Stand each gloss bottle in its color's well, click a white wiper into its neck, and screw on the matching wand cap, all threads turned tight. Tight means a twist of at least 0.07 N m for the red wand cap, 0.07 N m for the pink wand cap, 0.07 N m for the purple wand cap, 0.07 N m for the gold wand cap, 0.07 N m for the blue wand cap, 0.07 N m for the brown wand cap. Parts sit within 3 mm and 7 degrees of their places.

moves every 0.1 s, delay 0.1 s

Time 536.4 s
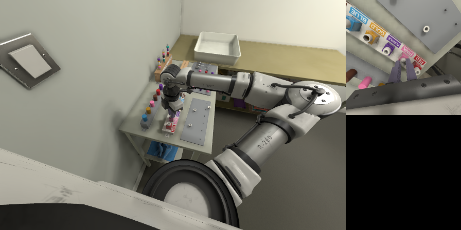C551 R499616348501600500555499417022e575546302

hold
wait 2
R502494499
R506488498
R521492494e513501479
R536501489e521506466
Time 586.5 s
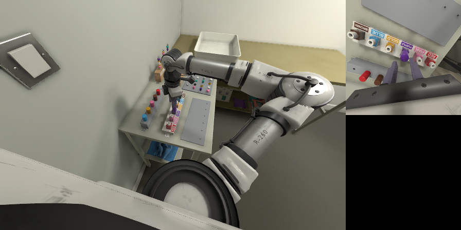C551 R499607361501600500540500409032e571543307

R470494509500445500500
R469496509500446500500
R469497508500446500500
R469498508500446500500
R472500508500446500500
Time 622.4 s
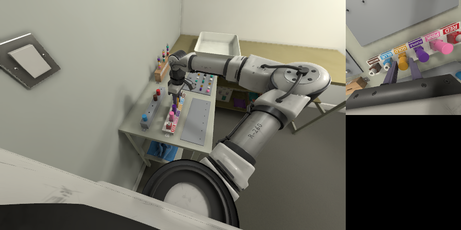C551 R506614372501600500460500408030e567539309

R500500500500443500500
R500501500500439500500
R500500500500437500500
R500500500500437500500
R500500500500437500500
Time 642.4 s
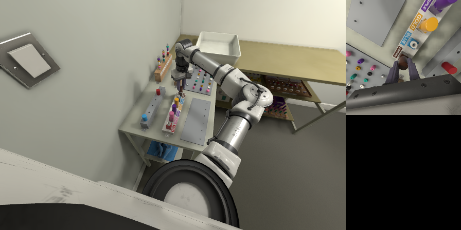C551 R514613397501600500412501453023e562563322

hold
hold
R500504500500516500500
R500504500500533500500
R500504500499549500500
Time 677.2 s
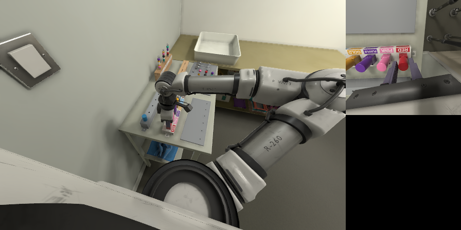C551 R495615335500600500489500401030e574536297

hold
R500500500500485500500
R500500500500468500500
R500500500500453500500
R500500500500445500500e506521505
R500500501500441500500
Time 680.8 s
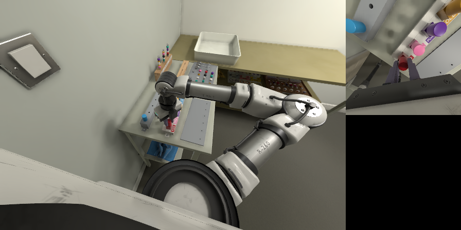C551 R495615336501600500586499551023e578556302

R500500500500560500500
R500500500500561500500
R500501500500561500500
R500501500500560500500e499485496
R500500500500560500500
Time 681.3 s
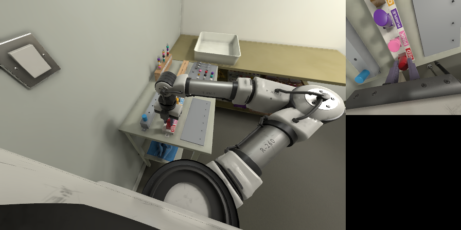C551 R495615335501600500586499449023e577548300

R500500500500561500500
R500500500500560500500e496482496
R500500500500554500500
R501500500500544500504
R501500500500527500500
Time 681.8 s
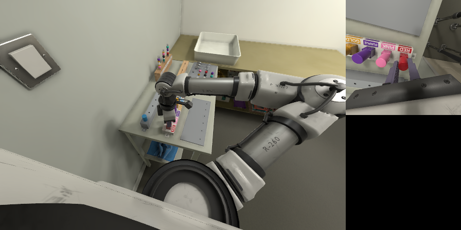C551 R495615335500600500506500400024e575540298

R500500500
hold
hold
R500500500500501500504
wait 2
R500500500500501500510
R500500500500501500509
hold
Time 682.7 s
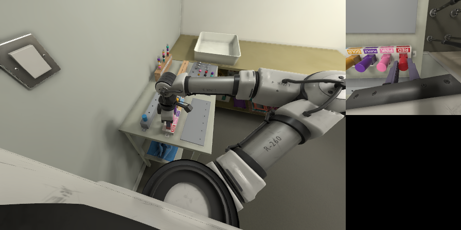C551 R495615335500600500490500400023e574537297

hold
hold
hold
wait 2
R500497500500493500500
R500493500500483500500
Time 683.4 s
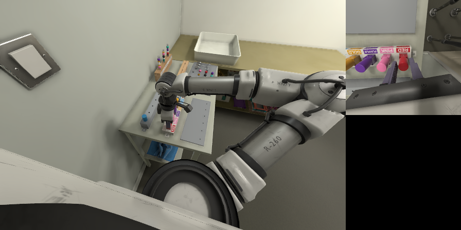C551 R495615335500600500490500401032e574537297

R499486500500468500500e503509501
R497481501500455500500e502512504
R490479503500447500500e497512512
R481481506500445499500e489511523
R472488508500444499500
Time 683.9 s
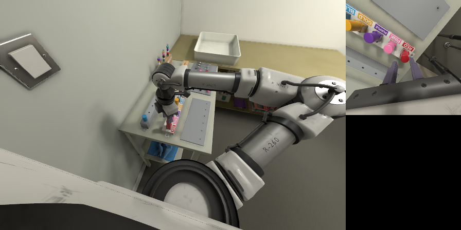C551 R492607337500600500557500418032e575541299

R467495509500444500500
R465498509500444500500
R466499509500444500500
R467500510500444500500
R469501509500444500500
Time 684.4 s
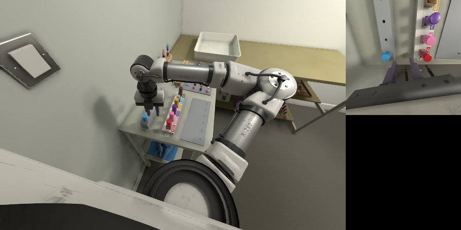C551 R475604342501600500600499503032e563547317

R473502507500445501500e477518523
R478504506500449501500e482518518
R485508504500462500500e487516513
R492511502501476500500e493511507
R497510501500488500500
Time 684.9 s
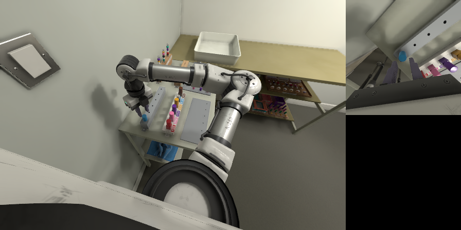C551 R464607345501600500565499576032e552555328

R500507501
hold
R500501500
hold
hold
R500505500
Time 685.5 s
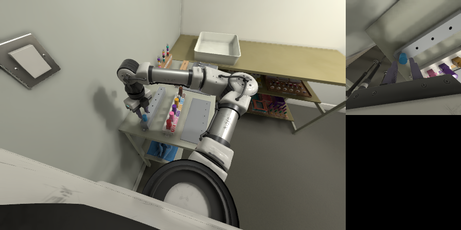C551 R464609345501600500559499580032e552558329

R500511500
R500515500
R500515500
R500511500
R500507500
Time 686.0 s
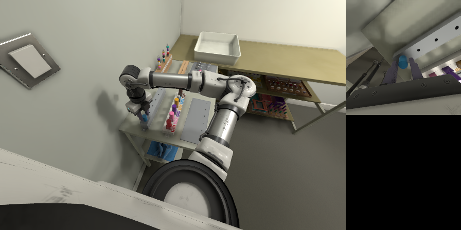C551 R464615345501600500560499580032e552560330

hold
hold
R500500500501500500487
hold
hold
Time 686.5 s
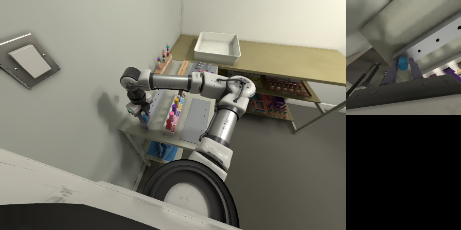C551 R464616345501600501560499580032e552561330

hold
hold
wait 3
R500493500500493500500
R500485500500483500500
R500473500500470500500
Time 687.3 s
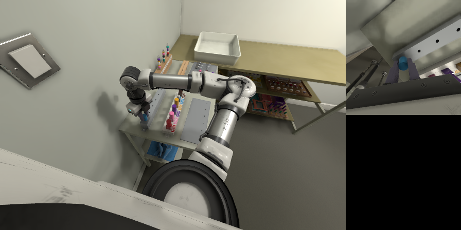C551 R464614345501600501554499584023e552560329

R502465501499458500500
R509460508499451500500e504486495
R517463516500448500500e510483490
R526474524500447500500
R533486529500447500500
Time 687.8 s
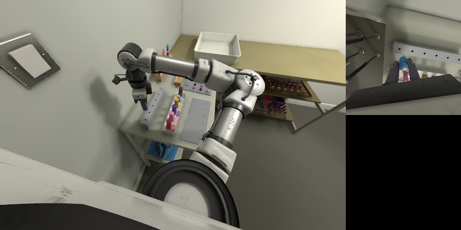C551 R468597350500600501478499598023e554554327

R536495532500448500500e517514490
R536497533500449500500e517501487
R536497532500449499500e514496488
R536497532501449499500e513491487
R536498532501448500500e510496490
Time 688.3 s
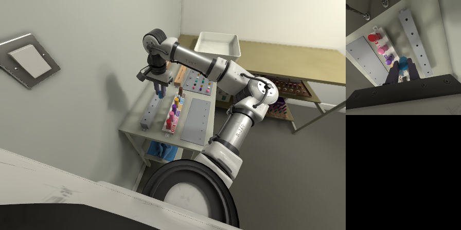C551 R487594366501600500409501542023e562557321

R536498533500448500500e508490490
R535500532500449500500e506480489
R533501530501451500500e504485492
R527506524501461500500e503501497
R519513517501473500500
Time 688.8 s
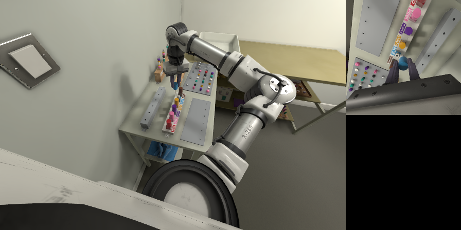C551 R506594381500600500410500457023e565551316

R511515510501486499500
R504513503
R500508500500499500500
hold
hold
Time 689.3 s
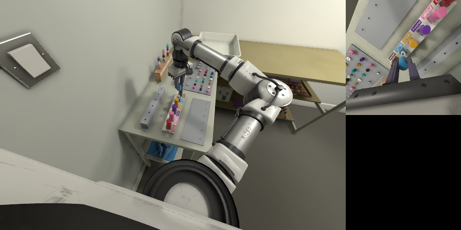C551 R510599384501600500419501442023e566555316

hold
R500503500
R501507500
R501512500
R500516500
R500518500
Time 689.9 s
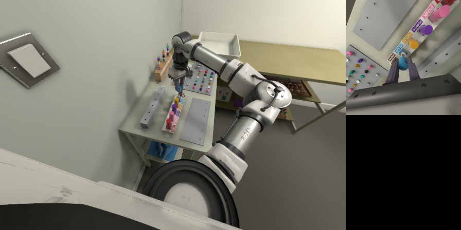C551 R510603384501600500419501442023e567556316

R500519500
R500518500
R500517500
R500514500
R500510500
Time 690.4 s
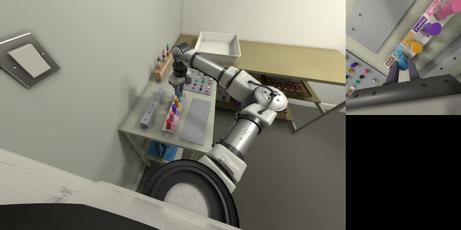C551 R510612384501600500419501442023e568561316

R500506500
R500504500
hold
hold
R500504500500516500500
R500504500500534500500
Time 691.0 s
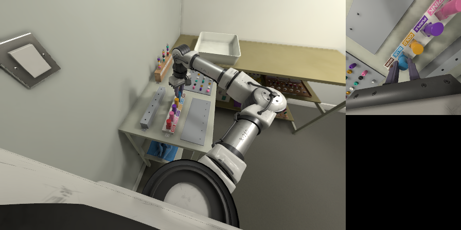C551 R510613384501600500418501443023e568562316

R500504500500549500500
R500504500499558500500
R500504500499562500500
R500504500499563500500
R500504500500563500500
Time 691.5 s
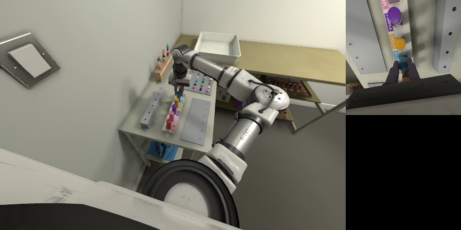C551 R510613384500600500405500532023e568559316

R500504500499564500500
R500503500499564500500
R500503500499563500500e499495500
R500503500500563500500
R500503500500564500500
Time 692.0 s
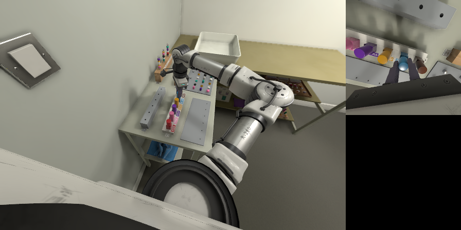C551 R510613385501600500487500599023e567555315

R500503500499564500500
R500503500499563500500
R500503500500563500500
R500503500500563500500e499494499
R500502500500564500500
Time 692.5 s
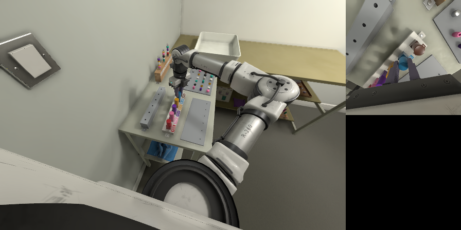C551 R510614385501600501583499555023e567551315

R500502500500564500500
R500502500500563500500
R500502500500563501500
R500502500500564500500
R499502500500564500500
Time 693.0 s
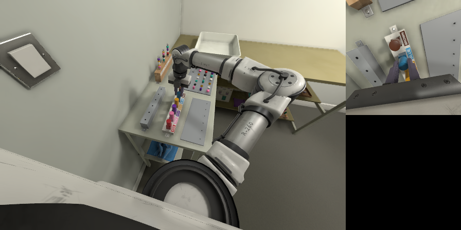C551 R510614384501600500586499449023e565545314

R499502501500563500500
R500502500500563501500e500501501
R500502500500563500500e502504500
R500502500500562500500
R500501500500555500500
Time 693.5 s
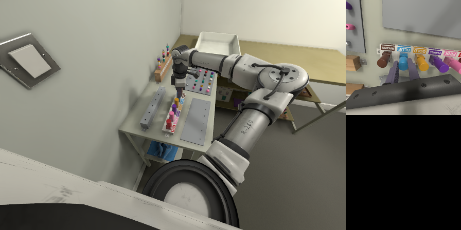C551 R510614384501600500493500400023e564542314

R500501501500545500510
R500501501500527500507
hold
hold
hold
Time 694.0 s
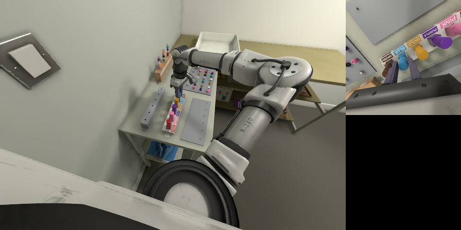C551 R510614384501600500443500418033e562538314

hold
hold
hold
R500500500500484500500
R500500500500466500500
R500500500500451500500
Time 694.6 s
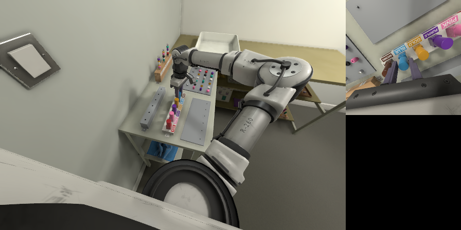C551 R510614384501600500450500414030e563539314

R500501500500443500500
R500500500500439500500
R500501500500438500500
R500500500500437500500
R500500500500437500500
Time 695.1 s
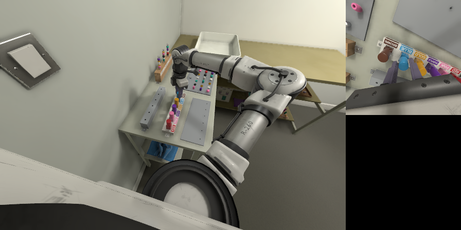C551 R510614385501600500545500410030e565545314

R500500500500437500500
R500500500500437500500
R500500500500437500500
R500500500500438500500
R500501499500438500500
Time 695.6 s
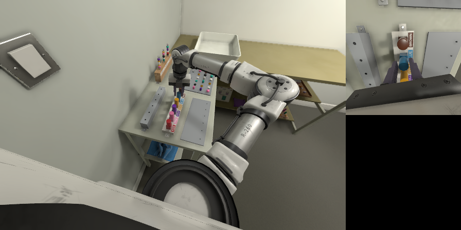C551 R510614385501600500600499501030e566551315

R500501500500437501500
R500500500500437500500
R500500500500437500500
R499500500500437500500
R500500500500437500500
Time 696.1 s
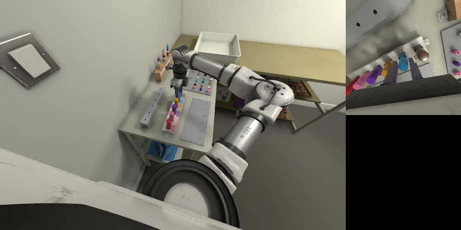C551 R510614384501600500543500590030e567556315

R500500500500438500500
R500500500500438500500
R500500500500437500500
R500500500500437500500
R500501500500437500500
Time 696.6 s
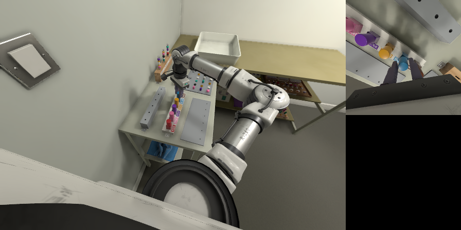C551 R510614384501600500438500578030e568559316

R500500500500437500500
R500500500500437500500
R500500500500439500500
R500500500500446500500
R500500500500457500487
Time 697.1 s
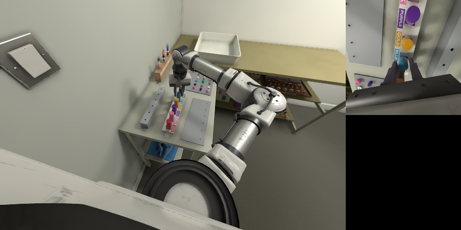C551 R510614384501600500402501479030e568562316

R500500500500475500500
R500500500500490500500
hold
hold
hold
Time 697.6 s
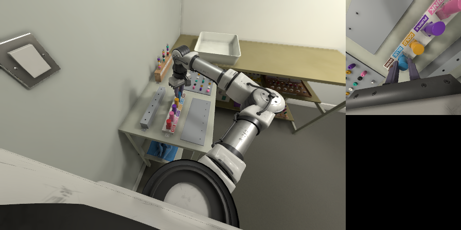C551 R510614384501600500419501442023e568563316

R500500500500503500500
R500500500500516500500
R500500500500532500500e500500500
R500500500500548500500
R500500500500557500500
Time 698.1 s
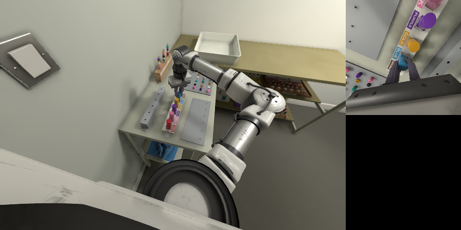C551 R510614384501600500405501469023e568562316

R500501500500562500500
R500501500500563500500
R500501500500563500500
R500501500499563500500e500499500
R500501500500563500500
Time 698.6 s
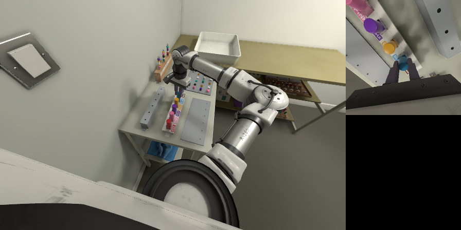C551 R510614385501600500429500571023e568560316

R500501500500562500500
R500501500500562500500
R500501500500563501500
R500501500500563500500
R500501500500563500500
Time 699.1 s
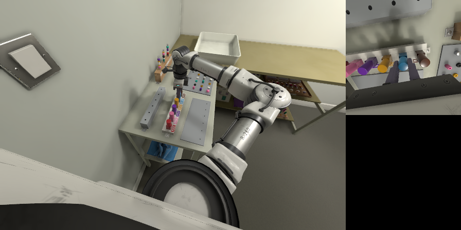C551 R510615384501600500532499595023e568558316

R500501500500563500500
R500501500500563500500
R500501500500563500500
R500501500500563500500
R500501500500562500500e499494499
